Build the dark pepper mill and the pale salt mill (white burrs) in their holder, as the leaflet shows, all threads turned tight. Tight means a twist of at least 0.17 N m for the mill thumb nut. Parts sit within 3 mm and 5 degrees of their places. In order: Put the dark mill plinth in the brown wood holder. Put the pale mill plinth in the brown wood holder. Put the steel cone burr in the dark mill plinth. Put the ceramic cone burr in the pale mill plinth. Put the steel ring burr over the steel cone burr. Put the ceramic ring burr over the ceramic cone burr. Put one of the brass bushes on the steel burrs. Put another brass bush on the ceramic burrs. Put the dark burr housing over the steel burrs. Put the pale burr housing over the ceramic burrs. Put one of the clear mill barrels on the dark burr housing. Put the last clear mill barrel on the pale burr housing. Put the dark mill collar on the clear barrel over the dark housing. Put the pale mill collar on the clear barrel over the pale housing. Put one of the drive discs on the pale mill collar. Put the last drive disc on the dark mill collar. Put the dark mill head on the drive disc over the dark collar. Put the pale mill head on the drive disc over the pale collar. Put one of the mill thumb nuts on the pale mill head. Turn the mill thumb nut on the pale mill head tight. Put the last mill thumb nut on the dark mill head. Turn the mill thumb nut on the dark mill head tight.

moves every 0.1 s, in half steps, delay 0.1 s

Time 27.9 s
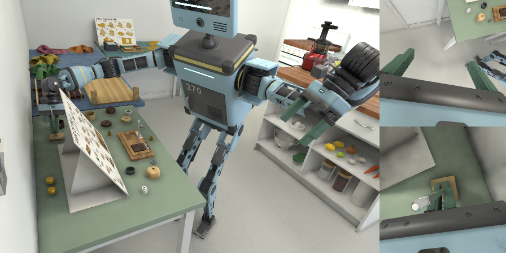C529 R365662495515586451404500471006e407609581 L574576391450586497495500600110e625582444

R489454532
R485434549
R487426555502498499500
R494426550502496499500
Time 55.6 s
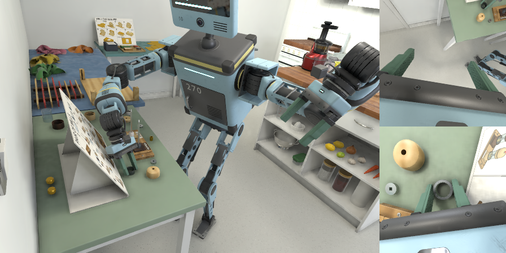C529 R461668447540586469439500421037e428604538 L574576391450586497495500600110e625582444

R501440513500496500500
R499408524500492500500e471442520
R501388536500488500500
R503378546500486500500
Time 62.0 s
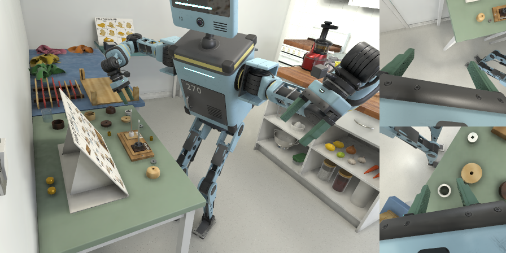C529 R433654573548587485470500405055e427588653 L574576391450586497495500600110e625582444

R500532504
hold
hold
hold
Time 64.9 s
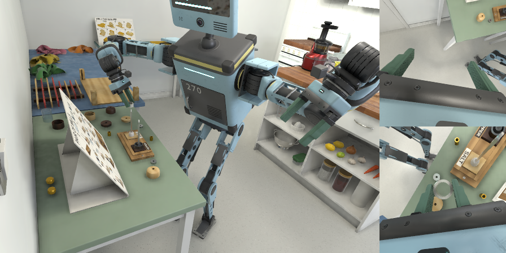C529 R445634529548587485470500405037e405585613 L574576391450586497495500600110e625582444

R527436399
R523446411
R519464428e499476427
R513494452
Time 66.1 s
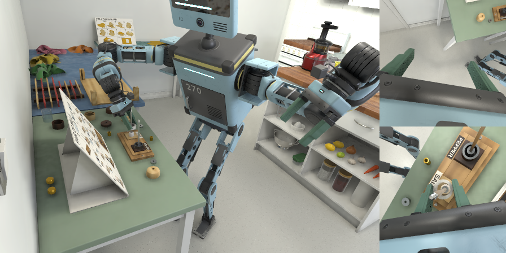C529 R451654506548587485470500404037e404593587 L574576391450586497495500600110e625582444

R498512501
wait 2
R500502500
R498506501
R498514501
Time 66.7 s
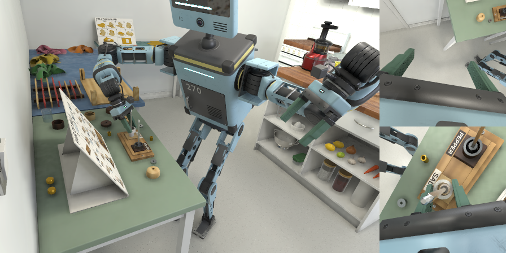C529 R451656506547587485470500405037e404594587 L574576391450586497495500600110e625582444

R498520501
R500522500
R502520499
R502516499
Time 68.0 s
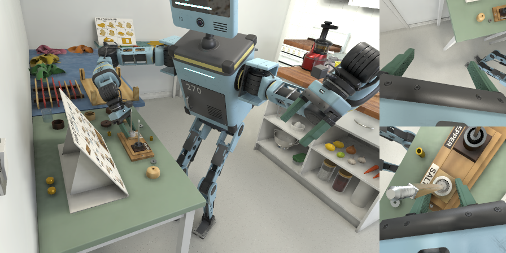C529 R446660507547587484469500405050e404595589 L574577391450586498495500600110e625582444

R446486511502536499483
R446492506500548500500
R449494503500556500500e501486551
R451496502501560502500
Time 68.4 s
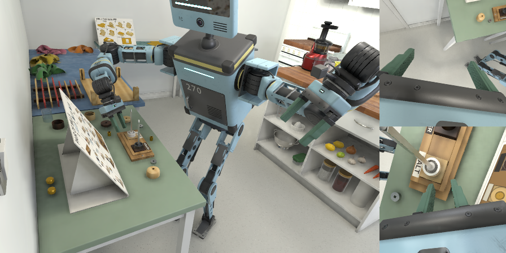C529 R435658509540586470439500420033e404593600 L574576391450586497495500600110e625582444

R452500504501560502500
R457502504498560501500
R460502503498558501500
R466502501501558502500
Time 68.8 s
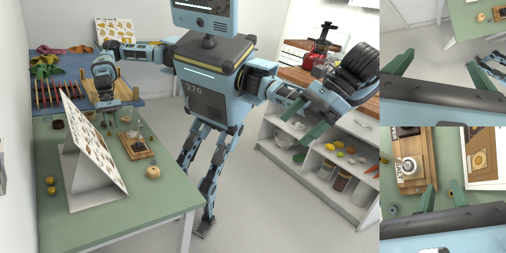C529 R425658510523586455411500454033e405592609 L574576391450586497495500600110e625582444

R470502501501554502500
R483500500500534500500
R494500500500514500500
hold
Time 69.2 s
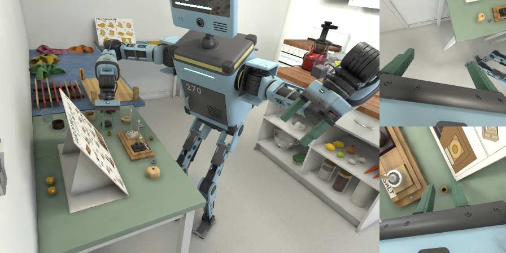C529 R421658510511586451402500478033e405592611 L574576391450586497495500600110e625582444

hold
R503522501e499498496
R503542503
R501546504
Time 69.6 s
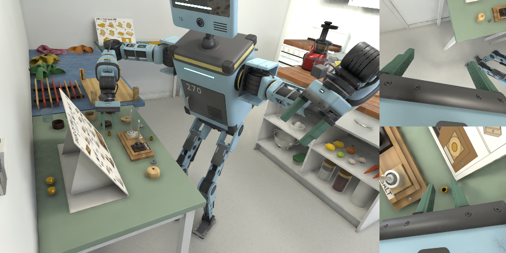C529 R422662510511586451402500479033e405592610 L574576391450586497495500600110e625582444

R501542504
R503526501
R501514502
hold
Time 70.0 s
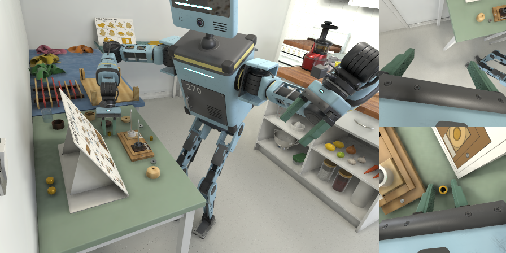C529 R422668511511587451402500478033e405595609 L574576391450586497495500600110e625582444

hold
R500500500500500500467
hold
hold
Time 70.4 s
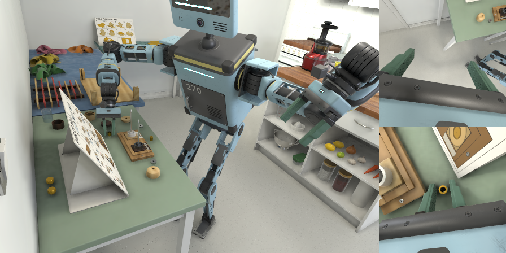C529 R422669511511586451402500478015e405595609 L574576391450586497495500600110e625582444

hold
hold
hold
R503472497
R506442493500504500500
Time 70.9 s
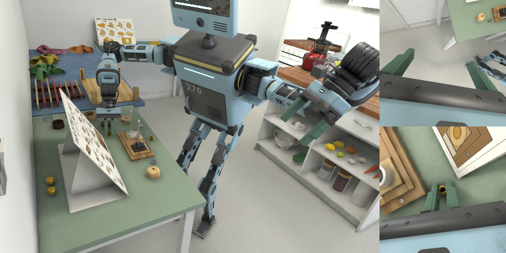C529 R422667510511586451402500478014e405594610 L574577391450586497495500600110e625582444

R519418488500512500500
R531408481500520500500
R543400472500522500500e495466470
R553402466501522502500e493460449
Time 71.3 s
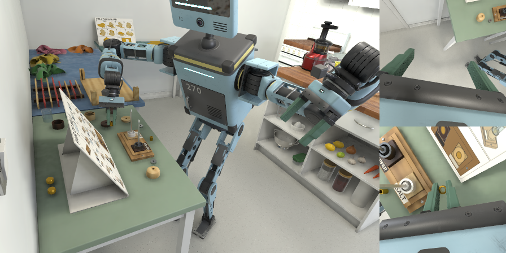C529 R428647507505586450400500491014e404589608 L574576391450586497495500600110e625582444

R557412465501524502500
R560424466500526500500
R561438465500524500500
R563450462500524500500
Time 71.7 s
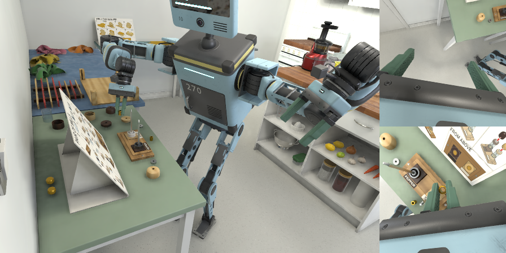C529 R441631500496587450400500508014e404581593 L574576391450586497495500600110e625582444

R566464461500524500500e513466402
R567476463498524501500e519470402
R560490466498522501500e524476409
R549498472500518500500e522488425
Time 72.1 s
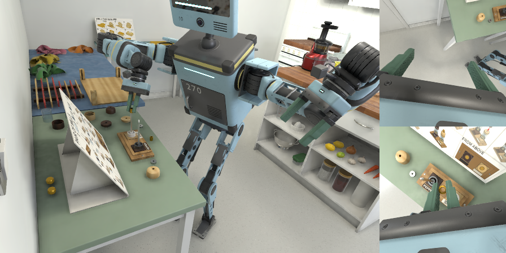C529 R455625492487586451403500525014e407575572 L574577391450586497495500600110e625582444

R528500484500510500500
hold
hold
hold
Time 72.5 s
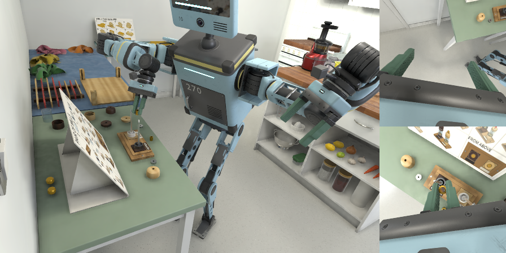C529 R459625490485587452404500530014e409575567 L574576391450586497495500600110e625582444

R506502487
R511502474
R512502470
R509500475
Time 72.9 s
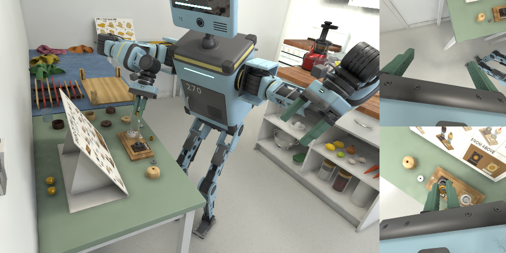C529 R461625486485587452404500529014e411575563 L574576391450586497495500600110e625582444

R506504483
R503510492
R501518497
R500524500
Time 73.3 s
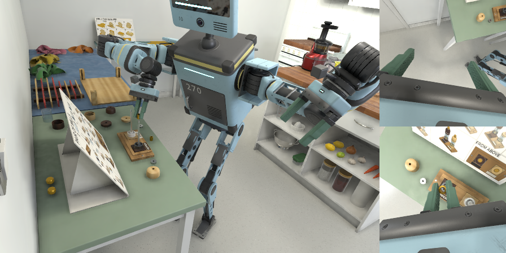C529 R462627483485587452404500529014e412576560 L574576391450586497495500600110e625582444

R500530500
R500538500e497518499
R502560499e500530494
R500580500e500542494
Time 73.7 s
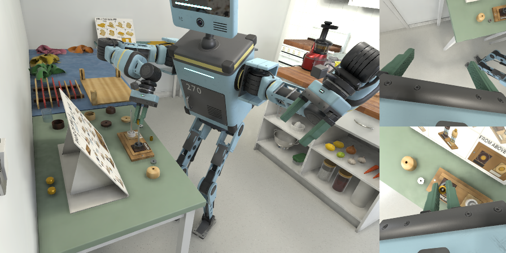C529 R462637483485587452404500529014e412581559 L574576391450586497495500600110e625582444

R500592500e502552493
R500590500e502552495
R503568501e504540494
R501540502
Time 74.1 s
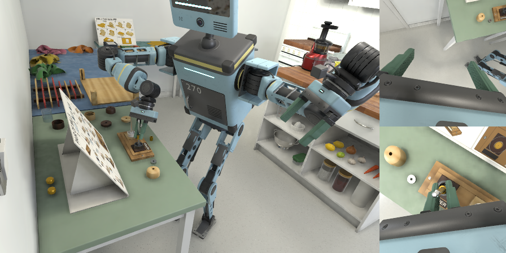C529 R462655483485587452404500530014e412591558 L574576391450586497495500600110e625582444

R500520500
R500510500499500498514
hold
hold
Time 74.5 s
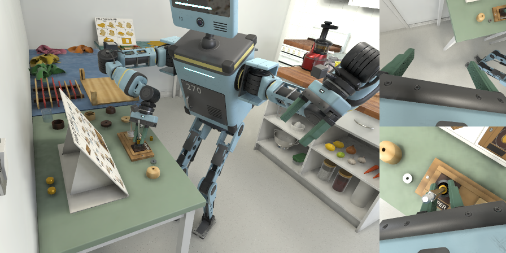C529 R462658483486587452404501529028e412593558 L574576391450586497495500600110e625582444

hold
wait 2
R507490519
R514482540500504500505
R520484555500516500500
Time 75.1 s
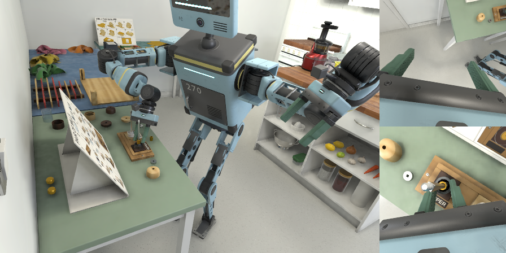C529 R463656487485587452405501530028e411593560 L574576391450586498495500600110e625582444

R524492561501528502500e506504487
R529504568501542502500e517514467
R532510569498552501500
R527514562498554501500
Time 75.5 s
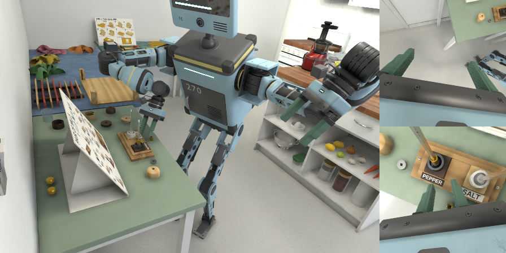C529 R469656501472587458417501556033e414596554 L574576391450586497495500600110e625582444

R521514548501548502500e531528453
R512508525501528502500e522506468
R503502507500510500500e508498488
hold
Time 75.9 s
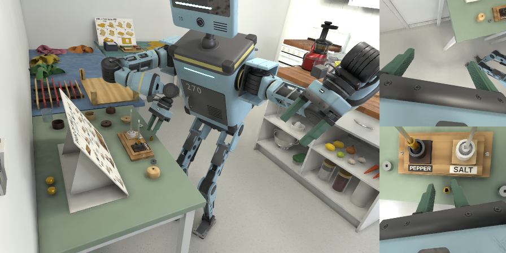C529 R472658508463586466432500574033e419600548 L574576391450586497495500600110e625582444

hold
R500520504500518500500e514496481
R501542508500534500500e525498466
R503548507500528500500e524494467
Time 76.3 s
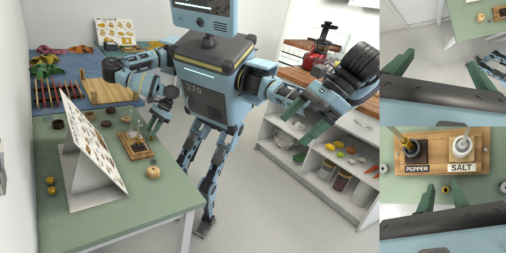C529 R472662509459587471442501581033e421600545 L574576391450586497495500600110e625582444

R501542504
R499528503
R499514503502498499467
R500504500
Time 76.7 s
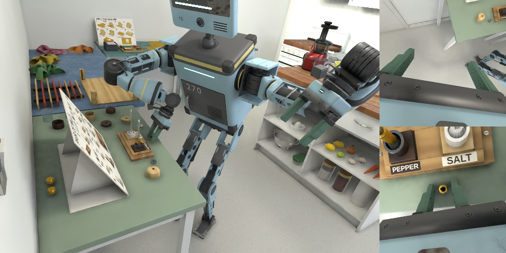C529 R472669510458587473446500584033e423601543 L574576391450586497495500600110e625582444

R502500499500500500500
hold
R500500500
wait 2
R496476500
